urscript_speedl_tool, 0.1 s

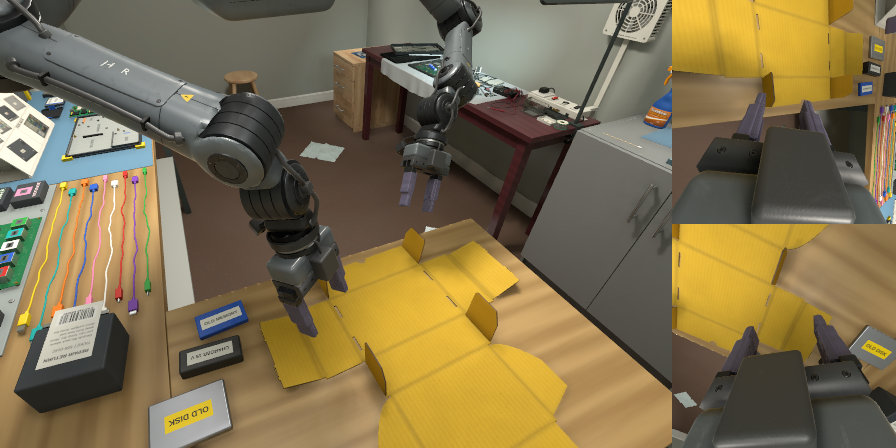R -20 445 342, 26 96 -8, -51 6 -86, 80. L 176 463 626, -22 75 -63, -90 -40 -16, 50. Base. Camera 1437, 0 64 77, 100 0 0

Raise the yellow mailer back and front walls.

speedl(in_tool([0.093, -0.021, 0.039, -0.06, -0.18, -0.71]), a=5) # right
rq_move(29) # right
speedl(in_tool([-0.043, 0.007, 0.025, 0.34, 0.56, 0.19]), a=5) # left
rq_move(130) # left
set_base([0.000, 0.000, 0.00])
